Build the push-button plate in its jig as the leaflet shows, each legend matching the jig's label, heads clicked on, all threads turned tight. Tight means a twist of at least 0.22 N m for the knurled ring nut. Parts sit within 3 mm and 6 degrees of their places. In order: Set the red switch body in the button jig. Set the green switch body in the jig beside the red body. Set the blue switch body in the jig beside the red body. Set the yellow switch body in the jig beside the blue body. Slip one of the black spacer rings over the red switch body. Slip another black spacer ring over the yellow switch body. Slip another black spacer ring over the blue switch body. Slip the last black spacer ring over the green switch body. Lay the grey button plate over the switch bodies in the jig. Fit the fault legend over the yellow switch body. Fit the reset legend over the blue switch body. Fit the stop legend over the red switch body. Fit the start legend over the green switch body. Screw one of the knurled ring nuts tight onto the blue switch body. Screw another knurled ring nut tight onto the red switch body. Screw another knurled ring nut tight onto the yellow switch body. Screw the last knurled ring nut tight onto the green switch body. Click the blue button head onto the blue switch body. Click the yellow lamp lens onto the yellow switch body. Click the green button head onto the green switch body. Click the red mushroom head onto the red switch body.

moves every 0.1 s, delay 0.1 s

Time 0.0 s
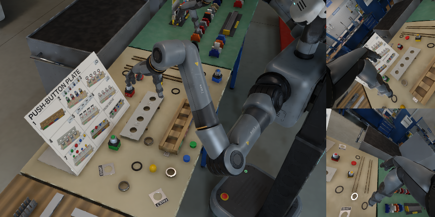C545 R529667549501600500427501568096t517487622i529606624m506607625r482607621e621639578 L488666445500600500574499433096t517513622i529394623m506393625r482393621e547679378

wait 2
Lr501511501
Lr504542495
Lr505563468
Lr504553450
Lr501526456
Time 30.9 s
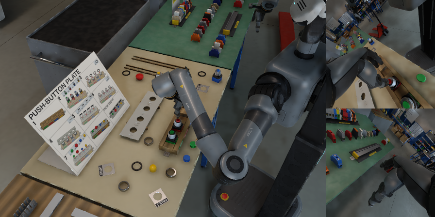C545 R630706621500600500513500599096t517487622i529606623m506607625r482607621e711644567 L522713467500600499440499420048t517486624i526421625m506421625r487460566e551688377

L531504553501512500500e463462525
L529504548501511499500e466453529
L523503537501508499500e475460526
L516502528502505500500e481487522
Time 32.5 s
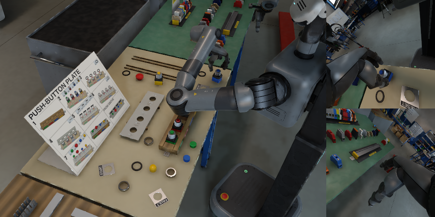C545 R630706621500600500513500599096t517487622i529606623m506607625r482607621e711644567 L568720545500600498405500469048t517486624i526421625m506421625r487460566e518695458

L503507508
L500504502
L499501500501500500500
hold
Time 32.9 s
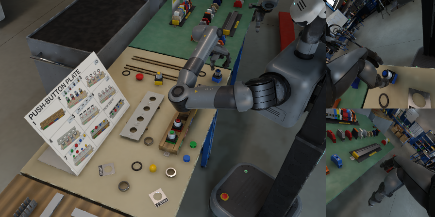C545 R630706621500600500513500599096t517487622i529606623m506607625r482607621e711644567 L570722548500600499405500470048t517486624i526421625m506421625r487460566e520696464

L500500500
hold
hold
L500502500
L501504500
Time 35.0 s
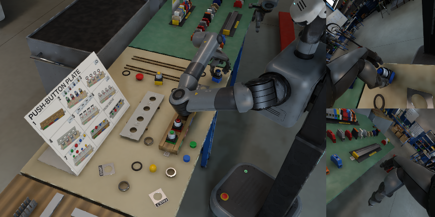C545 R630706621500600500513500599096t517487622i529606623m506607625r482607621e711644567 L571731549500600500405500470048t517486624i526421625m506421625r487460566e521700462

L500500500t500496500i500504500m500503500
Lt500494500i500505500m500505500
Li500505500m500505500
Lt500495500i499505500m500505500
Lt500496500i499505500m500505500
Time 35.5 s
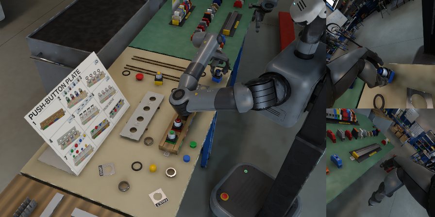C545 R630706621500600500513500599096t517487622i529606623m506607625r482607621e711644567 L571731549500600500405500470040t517482624i526426625m506425625r487460566e521700462

Lt500496500i499506500m500505500
Lt500496500i499506500m500505500
Lt500499500i500501500m500505500
Lt500501500m500505500
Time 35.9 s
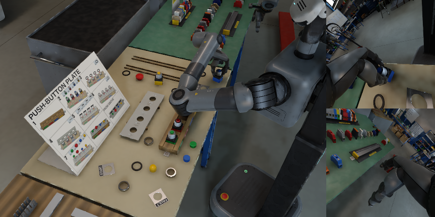C545 R630706621500600500513500599096t517487622i529606623m506607625r482607621e711644567 L571731549500600500405500470031t517478624i526431625m506431625r487460566e521700462

Lm500505500
Lt500491499i500506499m500502499
Lt500490498r500500498
Lm500501498
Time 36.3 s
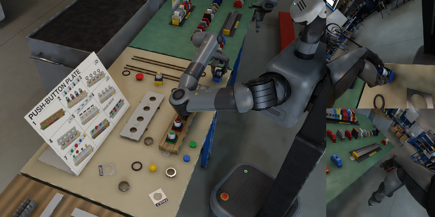C545 R630706621500600500513500599096t517487622i529606623m506607625r482607621e711644567 L571731549500600500405500470029t517479624i525432625m506435625r487460566e521700462

Lt501491498i500504499m500505498r500500497
Lm500507498
Lt501491498i500504499r500499498
Lt501489498m500508497
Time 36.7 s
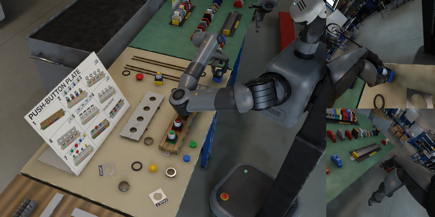C545 R630706621500600500513500599096t517487622i529606623m506607625r482607621e711644567 L571731549500600500405500470025t517476623i525436624m506434625r487460564e521700462

hold
Lt501487497i500505499m500508497r500500498
Lt501485497m500509497
hold
Lt502483496i500506498m500510496r500500499
hold
Lt502481495i499508498m500511495
hold
Lt502479494m500512495r500499499
hold
L500500500t503477493i499509497m500513494r500499498
L500498500
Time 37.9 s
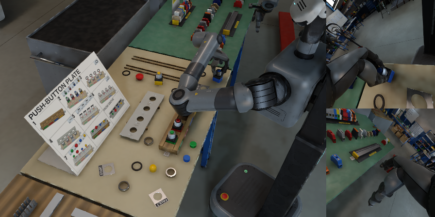C545 R630706621500600500513500599096t517487622i529606623m506607625r482607621e711644567 L571731549500600500405500470024t517475624i525436624m506434625r487458560e521700462

L500494500t503476493i499511497m500515494
L499489499t502480495i499509498m500513495r500500499
L496488494r500500499
L491488487500499500500
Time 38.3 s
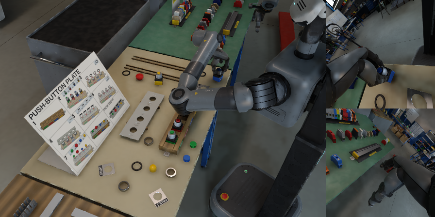C545 R630706621500600500513500599096t517487622i529606623m506607625r482607621e711644567 L571729549500600500405500470023t517475623i525436624m506434625r487458558e521699462

L483488475500498500500t503477493i499510496m500514493r500499499
L476489464500496499500t503475492i499512496m500515493
L471490456500495499500t504472490i499513495m500517492
L468491452500495500500i499513496e494488443
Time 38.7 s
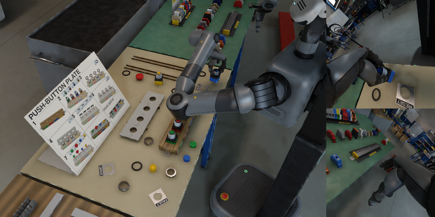C545 R630707621500600499513500599096t517487622i529606623m506607625r482607621e711644567 L564723539500600500406500467023t516475624i525436624m506434625r486457557e518697451

L466491450499496500500
L467490451499496500500
L467490451499495500500
L466491450499495500500
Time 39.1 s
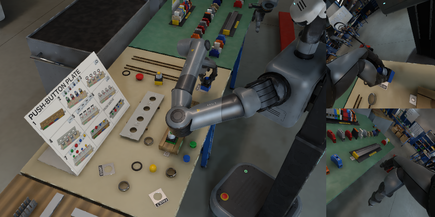C545 R630706621500600500513500599096t517487622i529606623m506607625r482607621e711644567 L550719518500600501408500460023t517474623i525436625m506434625r486457557e517692426

L466491450499495500500
L467491451500495500500
L467491452500495500500
L469493454499495500500
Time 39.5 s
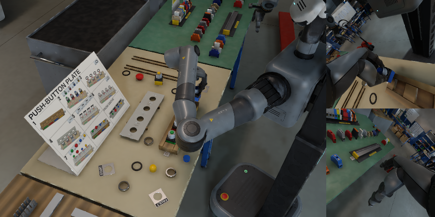C545 R630706621500600500513500599096t517487622i529606623m506607625r482607621e711644567 L536715496500600501412500453023t517474623i525436625m506434625r486457557e525680402

L472502460499496500500
L476511466499497500500
L485515479499498499500
L493515491499498500500
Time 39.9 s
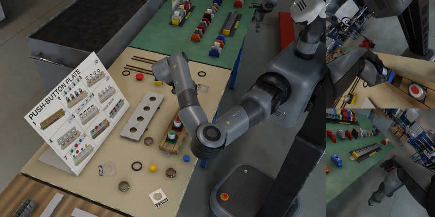C545 R630706621500600500513500599096t517487622i529606623m506607625r482607621e711644567 L525716479500600501415500448023t517474623i525436625m506434625r486457557e535672388

L498511499
L501505500500500500500
L500501500
hold
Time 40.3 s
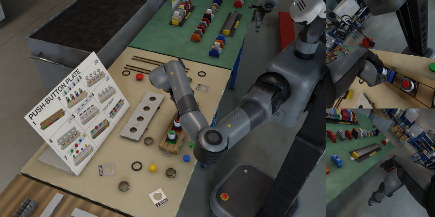C545 R630706621500600500513500599096t517487622i529606623m506607625r482607621e711644567 L523721477500600500415500447023t517474623i525436625m506434625r486457557e536674387

hold
hold
hold
L501501500
L502503501
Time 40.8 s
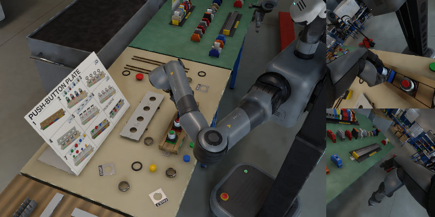C545 R630706621500600500513500599096t517487622i529606623m506607625r482607621e711644567 L523721477500600500415500447023t517474623i525436625m506434625r486457557e536674387

L502504501500501500500
L501505501
L500505500e499497499
L500505500
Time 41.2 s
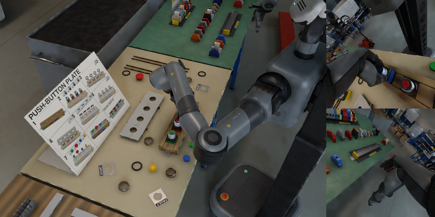C545 R630706621500600500513500599096t517487622i529606623m506607625r482607621e711644567 L523723477500600500415500448023t517474623i525436625m506434625r486457557e536675387

L500505500t504474491m500518491
L501506500
L501506500
L500506500
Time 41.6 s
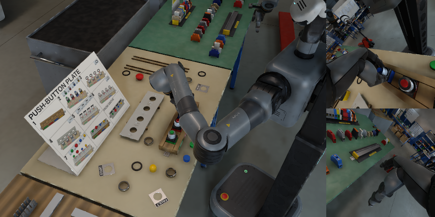C545 R630706621500600500513500599096t517487622i529606623m506607625r482607621e711644567 L523725477500600500415500448023t517474623i525436625m506434625r486457557e536674387

L500505500
L500505500
L501504500
L500504500
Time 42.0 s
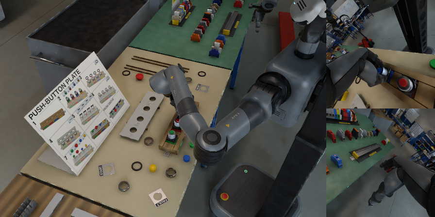C545 R630706621500600500513500599096t517487622i529606623m506607625r482607621e711644567 L523727477500600500415500448023t517474623i525436625m506434625r486457557e536675387

L500500500
hold
hold
hold
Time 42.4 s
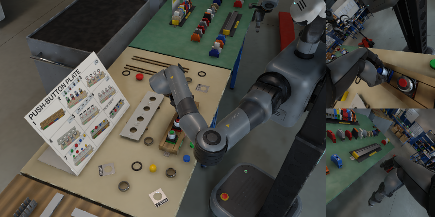C545 R630706621500600500513500599096t517487622i529606623m506607625r482607621e711644567 L523727477500600500415500448023t517475623i525437625m506434625r486457557e536675387

hold
hold
L500499500t502486496i500506498m500509496
Lt500501500i500501500m500501500
L500498500i500499500m500499500
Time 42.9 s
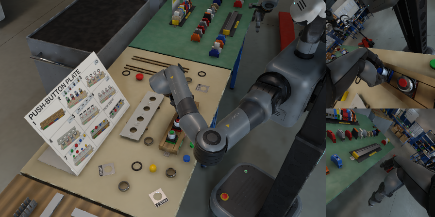C545 R630706621500600500513500599096t517487622i529606623m506607625r482607621e711644567 L523727477500600500415500448023t517475623i525436625m506434625r486457557e536675387

Lt500501500i500498500m500498500
L500497500t500501500i500498500m500497500
L500495502t500502500i500497500m500496500
L497495509500498500500t500508500i501491500m500491500r500502504
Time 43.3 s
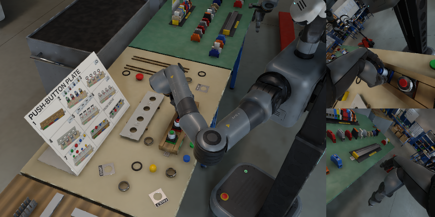C545 R630706621500600500513500599096t517487622i529606623m506607625r482607621e711644567 L523726477500600500415500448027t517477623i525434625m506433625r486457557e536675387

L492497519500496501500t500512500i501488500m500489500r500502506
L487497532500494501500t500508500i501490500r500502507e481521524
L482496545500492500500t500502500r500501505e476533533
L479495555500490500500r500501504
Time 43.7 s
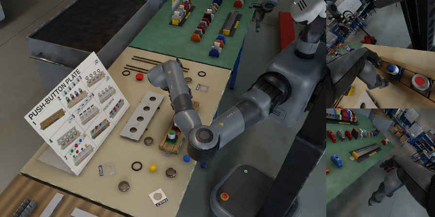C545 R630706621500600500513500599096t517487622i529606623m506607625r482607621e711644567 L520725484499600500418499443048t517487624i526423625m506422625r487459562e531678393

L477494559500489500500
L477494561501488501500
L476494561501488501500r500500501
L476494561501488501500
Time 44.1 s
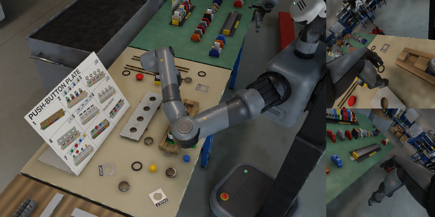C545 R630706621500600500513500599096t517487622i529606623m506607625r482607621e711644567 L509722512500600499429500429048t517486624i526421625m506421625r487460566e520689414

L476494560501488501500
L478496555501489501500
L481498547501490501500
L487502531501493501500
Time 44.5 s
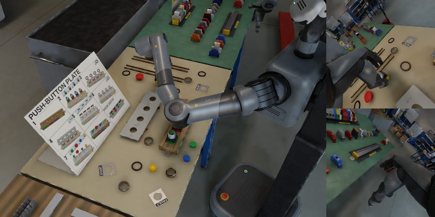C545 R630706621500600500513500599096t517487622i529606623m506607625r482607621e711644567 L500720534500600499440499420048t517486624i526421625m506421625r487460567e515691438

L492505517501496501500
L496505507
L498503501
L499502499
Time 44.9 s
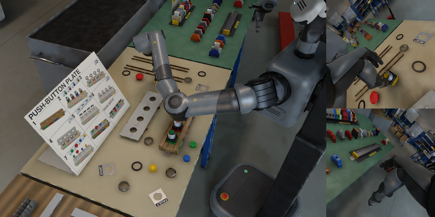C545 R630706621500600500513500599096t517487622i529606623m506607625r482607621e711644567 L497722544500600500446499416048t517486624i526421625m506421625r487460567e515691447

hold
hold
L500501500
L500503499
L500505499500501500500
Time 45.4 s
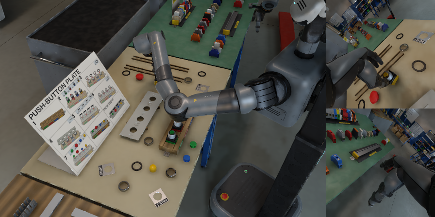C545 R630706621500600500513500599096t517487622i529606623m506607625r482607621e711644567 L496723544499600500446500416048t517486624i526421625m506421625r487460567e515692446

L500505499
L500505499500501499500
L499506499500502500500
L499506499500502500500
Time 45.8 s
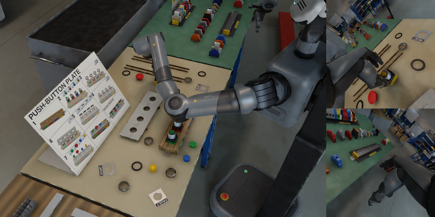C545 R630706621500600500513500599096t517487622i529606623m506607625r482607621e711644567 L496725543500600500445500417048t517486624i526421625m506421625r487460567e516693446

L499506499
L500506500
L500506500
L500505500
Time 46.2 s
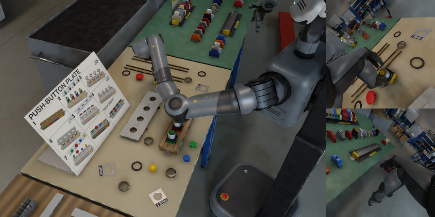C545 R630706621500600500513500599096t517487622i529606623m506607625r482607621e711644567 L496727543500600500444500417048t517486624i526421625m506421625r487460567e516694446

L500505500e499498499
L500505500
L500505500
L500506499
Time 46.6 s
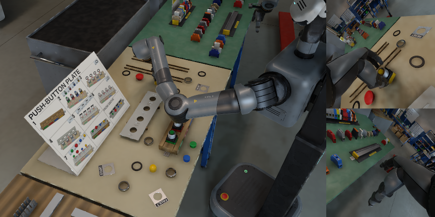C545 R630706621500600500513500599096t517487622i529606623m506607625r482607621e711644567 L496729543500600500444500417048t517486624i526421625m506421625r487460567e516693446

L500505499
L500502500
L500500500500501500500
hold
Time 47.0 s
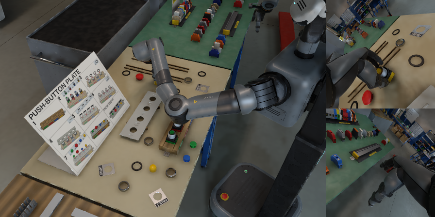C545 R630706621500600500513500599096t517487622i529606623m506607625r482607621e711644567 L496732543500600500443500418048t517486624i526421625m506421625r487460567e516694446

Lt500499500i500501500m500501500
Lt500495500i500505500m500506500
hold
Lt500495500i500505500m500506500
Lt500496500i499506500m500506500
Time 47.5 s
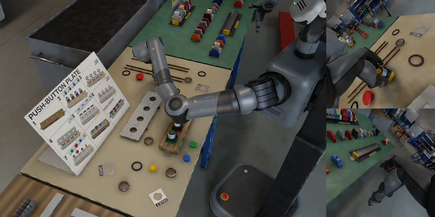C545 R630706621500600500513500599096t517487622i529606623m506607625r482607621e711644567 L496731543500600500443500418041t517483624i526425625m506425625r487460567e516694446

Lt500496500m500506500
Lt500496500i499506500m500506500
Lt500499500i500503500m500506500
L500500500m500501500
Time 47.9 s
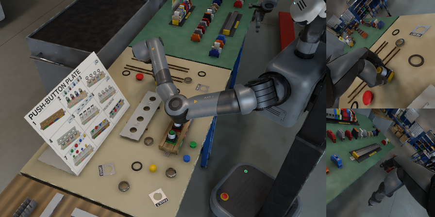C545 R630706621500600500513500599096t517487622i529606623m506607625r482607621e711644567 L496731543500600500443500418032t517479624i526430625m506432625r487460567e516694446

Lt501492499i500503499m500503499r500500499
Lm500502498r500500498
Lt501491498i500504499m500504498r500500497
Lt500493499i500504499m500504499
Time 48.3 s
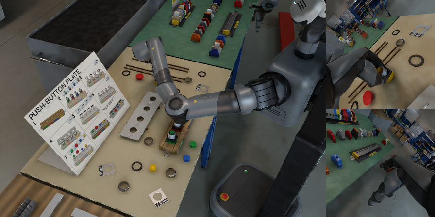C545 R630706621500600500513500599096t517487622i529606623m506607625r482607621e711644567 L496731543500600500443500418027t517477624i525433624m506434624r487460565e516694446

Li500504499
Lt500493499m500505499r500499499
Lt501491498i500504499m500506498r500499499
Lt501489498r500499498
hold
Lt501488497i500504499m500508497
Lt501487497i500505499r500500499
Lt501485497i500506499m500509497
hold
Lt501483496i499506499m500511496r500500499
Lt502482495i499508498
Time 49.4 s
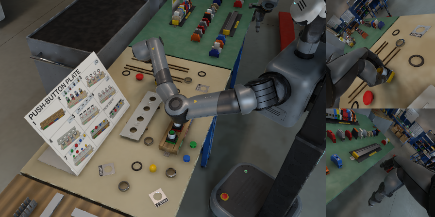C545 R630706621500600500513500599096t517487622i529606623m506607625r482607621e711644567 L496731543500600500443500418024t517475624i525436624m506434625r487459561e516694446

Lt502481495m500513495r500500499
L500501500t502480494i499509498r500500499
L500500500t502479494m500514495
L500497500t502478493i499510497m500514494r500499499
L500492500
L502488496t502476493i499511497m500515493r500499499
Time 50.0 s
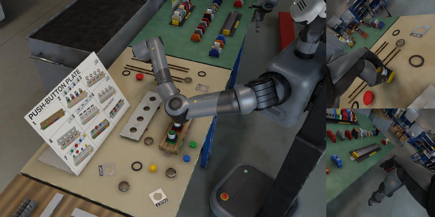C545 R630706621500600500513500599096t517487622i529606623m506607625r482607621e711644567 L496731543500600500443500418023t517474623i525436625m506434626r487458560e516694446

L506487491
L513487481500502500500t503474492i499512496m500516492r500500499
L521486470500504500500
L527486460500506500500t504473491i499513496m500517492r500500498
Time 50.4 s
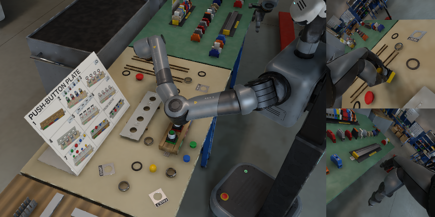C545 R630706621500600500513500599096t517487622i529606623m506607625r482607621e711644567 L499725539500600500442500419023t516474623i525436625m506434626r487458559e516693441

L531486453500507499500
L533486451500507499500
L534486451499507499500
L534487451499507499500e514481450
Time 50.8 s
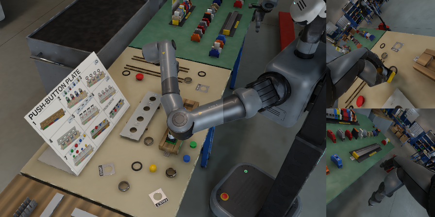C545 R630706621500600500513500599096t517487622i529606623m506607625r482607621e711644567 L511719520499600501435500424023t517474623i525436625m506434626r486458557e518691422

L534488450499507499500
L532494454499507499500
L527504461500506499500t504472490m500518491
L518512474500504499500
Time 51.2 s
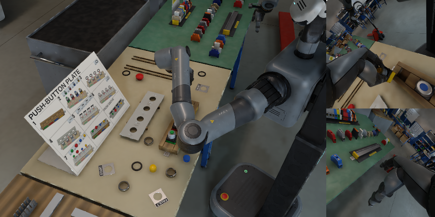C545 R630706621500600500513500599096t517487622i529606623m506607625r482607621e711644567 L526715500499600500427499431023t517474623i525436625m506434626r486458557e525682401

L508515488499502499500
L501512497499501499500
L499507500
hold
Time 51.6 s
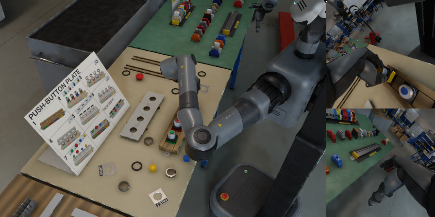C545 R630706621500600500513500599096t517487622i529606623m506607625r482607621e711644567 L531720493500600500425500434022t517474623i525435625m506434626r486458557e530680395

L501500500
hold
hold
hold
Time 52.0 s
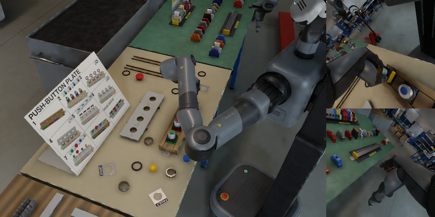C545 R630706621500600500513500599096t517487622i529606623m506607625r482607621e711644567 L531721493500600500425500434022t517474623i525435625m506434626r486458557e530681395

L499500500500501500500
L498501501
L497502501500502500500
L498503501
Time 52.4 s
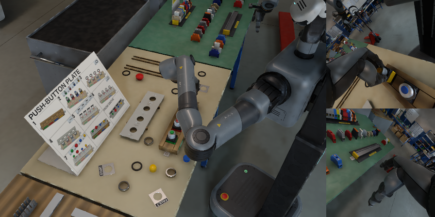C545 R630706621500600500513500599096t517487622i529606623m506607625r482607621e711644567 L530721493500600500424500435022t517474623i525435625m506434626r486458557e530681395

L499504500
L500505500
L500505500t503473491i499514495
L500505500
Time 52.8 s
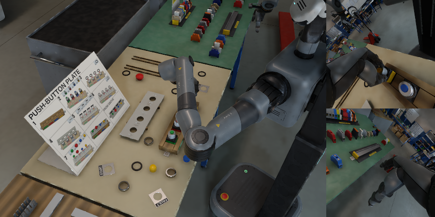C545 R630706621500600500513500599096t517487622i529606623m506607625r482607621e711644567 L530723494500600500423500436022t517474623i525435625m506434626r486458557e529682396

L500506500
L500506500
L501505500
L501505501
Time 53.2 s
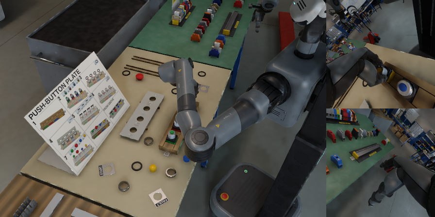C545 R630706621500600500513500599096t517487622i529606623m506607625r482607621e711644567 L529726493500600500423500436022t517474623i525436625m506434626r486458557e530683396

L501505501
L500506501
L500506501
L500500501500500500500
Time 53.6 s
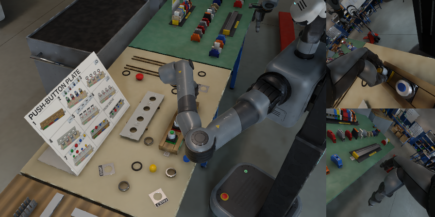C545 R630706621500600500513500599096t517487622i529606623m506607625r482607621e711644567 L530727493500600500423500436023t517474623i525436625m506435625r486458557e530684396

hold
hold
hold
hold
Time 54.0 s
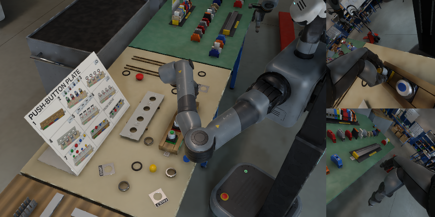C545 R630706621500600500513500599096t517487622i529606623m506607625r482607621e711644567 L529727493500600500423499436023t517474623i525436625m506435625r486458557e530684396

hold
L500499501t502477493i499510497m500515493
Lt501491498i500504499m500506498
L500498501t500501500i500499500m500499500
